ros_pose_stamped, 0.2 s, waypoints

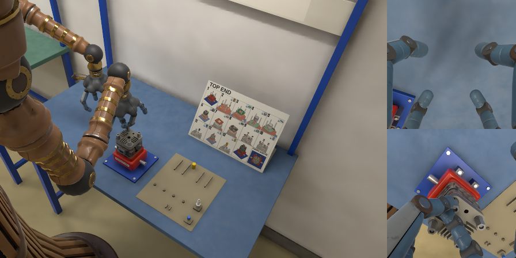R 494 128 185, 6 4 -100, 25 -97 -3, 0, tips 0 -6 178, 116 0 177, -10 -7 169, -116 0 177. L 499 396 115, 0 0 -100, -1 100 0, 101, tips 0 60 179, 61 0 179, 0 -60 179, -60 0 179. Base. Camera 72 -745 1108, 49 52 -69, 78 -62 9
right_pose: {position: {x: 0.4945, y: 0.1281, z: 0.1845}, orientation: {x: -0.991, y: -0.128, z: -0.030, w: 0.017}}
right_gripper: {position: 0.0000}
right_thumb: {thumb_x: 0.0000, thumb_y: -0.0063, thumb_z: 0.1781}
right_index: {index_x: 0.1160, index_y: 0.0000, index_z: 0.1770}
right_middle: {middle_x: -0.0103, middle_y: -0.0072, middle_z: 0.1688}
right_ring: {ring_x: -0.1160, ring_y: -0.0003, ring_z: 0.1774}
left_pose: {position: {x: 0.4994, y: 0.3964, z: 0.1147}, orientation: {x: 0.005, y: -1.000, z: 0.001, w: 0.002}}
left_gripper: {position: 0.1010}
left_thumb: {thumb_x: 0.0000, thumb_y: 0.0603, thumb_z: 0.1786}
left_index: {index_x: 0.0606, index_y: 0.0005, index_z: 0.1790}
left_middle: {middle_x: -0.0002, middle_y: -0.0603, middle_z: 0.1786}
left_ring: {ring_x: -0.0604, ring_y: 0.0004, ring_z: 0.1788}
base: {forward: 0.0000, left: 0.0000, turn_left: 0.000}

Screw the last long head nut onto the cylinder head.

right_pose: {position: {x: 0.4968, y: 0.1249, z: 0.1849}, orientation: {x: -0.998, y: 0.054, z: -0.026, w: 0.021}}
right_thumb: {thumb_x: 0.0000, thumb_y: 0.0020, thumb_z: 0.1732}
right_index: {index_x: 0.1164, index_y: 0.0000, index_z: 0.1764}
right_middle: {middle_x: 0.0000, middle_y: -0.0063, middle_z: 0.1704}
right_ring: {ring_x: -0.1163, ring_y: -0.0003, ring_z: 0.1767}
left_pose: {position: {x: 0.4995, y: 0.3964, z: 0.1148}, orientation: {x: 0.005, y: -1.000, z: 0.000, w: 0.002}}
left_gripper: {position: 0.1008}
left_thumb: {thumb_x: 0.0000, thumb_y: 0.0604, thumb_z: 0.1786}
left_index: {index_x: 0.0615, index_y: 0.0005, index_z: 0.1790}
left_middle: {middle_x: -0.0002, middle_y: -0.0600, middle_z: 0.1786}
left_ring: {ring_x: -0.0605, ring_y: 0.0004, ring_z: 0.1787}
base: {forward: 0.0000, left: -0.0001, turn_left: 0.000}
